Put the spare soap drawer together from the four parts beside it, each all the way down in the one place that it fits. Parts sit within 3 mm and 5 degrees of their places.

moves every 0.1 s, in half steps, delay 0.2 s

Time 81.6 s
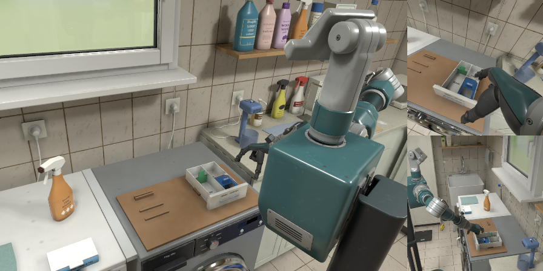C529 R558675508463591481446496584096t515488623i524605624m507606625r490541565l478540559e648575487

R497500497
hold
hold
hold
hold
hold
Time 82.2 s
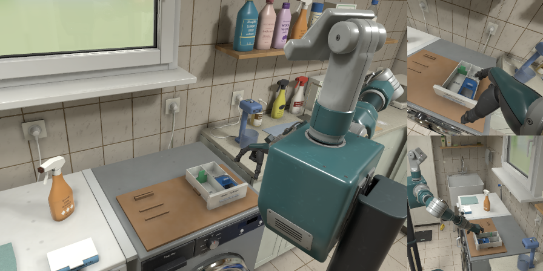C529 R558676508463591481446496584096t515488623i524606624m507607625r490540566l479539560e648576487

hold
hold
hold
hold
hold
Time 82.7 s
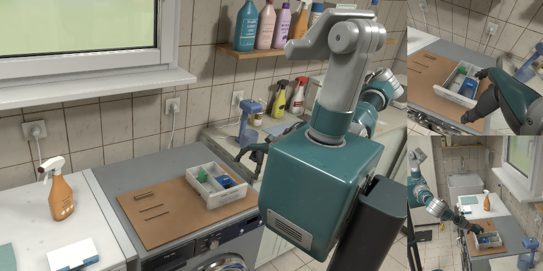C529 R558676508463591481446496584096t515488623i524606624m507607625r490540566l479539560e648576487

hold
hold
hold
hold
hold
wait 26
done
